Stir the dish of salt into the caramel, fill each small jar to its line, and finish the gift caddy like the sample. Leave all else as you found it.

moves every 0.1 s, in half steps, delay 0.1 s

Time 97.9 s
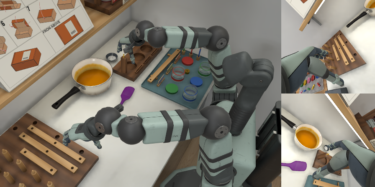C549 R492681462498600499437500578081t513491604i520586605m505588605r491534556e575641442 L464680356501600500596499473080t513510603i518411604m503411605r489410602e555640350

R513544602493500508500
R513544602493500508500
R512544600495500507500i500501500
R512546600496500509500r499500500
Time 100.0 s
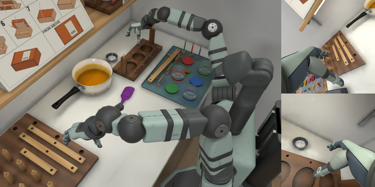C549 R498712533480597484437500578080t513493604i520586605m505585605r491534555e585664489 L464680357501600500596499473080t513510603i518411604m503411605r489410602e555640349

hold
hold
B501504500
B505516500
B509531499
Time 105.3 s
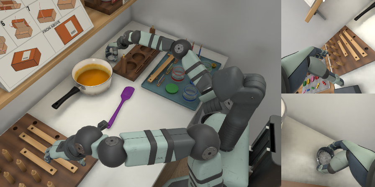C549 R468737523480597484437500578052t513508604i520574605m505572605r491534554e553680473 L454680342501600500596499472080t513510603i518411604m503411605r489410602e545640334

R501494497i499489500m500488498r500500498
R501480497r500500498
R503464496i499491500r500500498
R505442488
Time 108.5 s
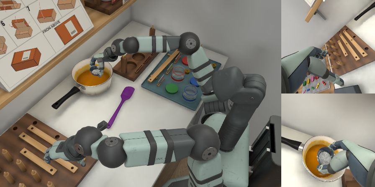C549 R457709465474593474439505579050t513509604i520572605m505571605r491535547e554658455 L454680341501600500596499472080t513510603i518411604m503411605r489410602e545640334

R498486505470512520500
R496486505470512520500
R496486505470512520500t500517498i500492500r500501499
R496486502470512520500
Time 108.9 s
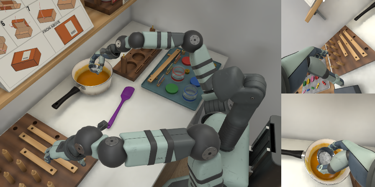C549 R455706466458581458444514582050t513509604i520572605m505571605r491535547e559661463 L454680341501600500596499472080t513510603i518411604m503411605r489410602e545640334

R497486504470510520500
R496486505468510521500
R495486503470512520500
R495486503470512520500
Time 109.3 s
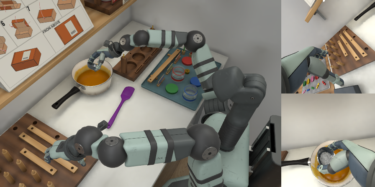C549 R454702467444562446448524582050t512509604i520572605m505571605r491536546e564667471 L454680341501600500596499472080t513510603i518411604m503411605r489410602e545640334

R496488502470512520500
R496488502470512520500
R496488500471510522500t501518498i499491500
R496490500472512524500
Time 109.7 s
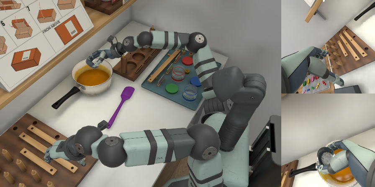C549 R452699468429536439451537579050t512509604i520572605m505571605r491536546e568673477 L454680342501600500596499472080t513510603i518411604m503411605r489410602e545640334

R498496501475514525500
R502500499477514526500
R502500499478514527500
R502500499479516529500
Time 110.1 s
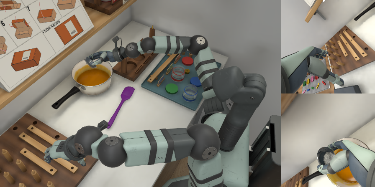C549 R451698469420514441451542577050t512509604i520572605m505571605r491536546e572680482 L454680342501600500596499472080t513510603i518411604m503411605r489410602e545640334

R502504499481516528500
R501504497481516528500
R501502497479516529500
R501502497479516529500
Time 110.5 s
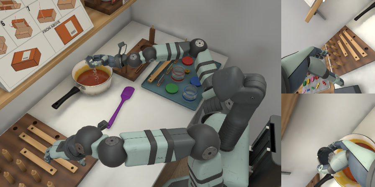C549 R451698469414488451451543576050t512509604i520572605m505571605r491536546e573687485 L454680342501600500596499472080t513510603i518411604m503411605r489410602e545640334

R499502498480514526500
R498502496480514526500
R500502496484514525500
R501502497488510520500
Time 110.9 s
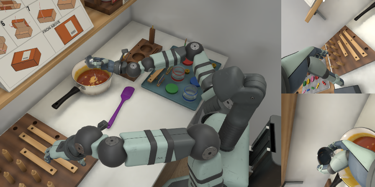C549 R450698470414461466451545574050t512509604i520572605m505571605r491536546e570693486 L454680342501600500596499472080t513510603i518411604m503411605r489410602e545640334

R501500497492506511500
R501498497497502504500
hold
hold
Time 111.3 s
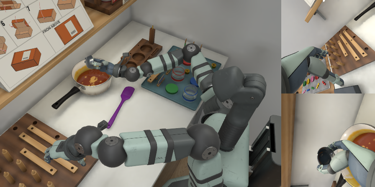C549 R450698470416454472450546574050t512509604i520572605m505571605r491536546e568695485 L454680342501600500596499472080t513510603i518411604m503411605r489410602e545640334

hold
hold
hold
hold
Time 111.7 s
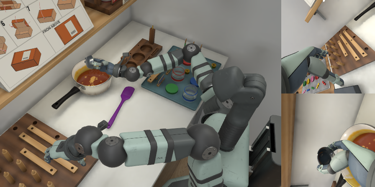C549 R450698470416454471450546574050t512509604i520572605m505571605r491536546e568695485 L454680342501600500596499472080t513510603i518411604m503411605r489410602e545640334

hold
hold
R503496496505496493500
R503494496510492485500
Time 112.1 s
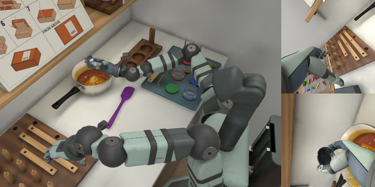C549 R450698470416455471450546574050t512509604i520572605m505571605r491536546e568695485 L454680342501600500596499472080t513510603i518411604m503411605r489410602e545640334

R504494498517488480500
R504494498519486476500
R504494498520486474500
R503494496519484472500
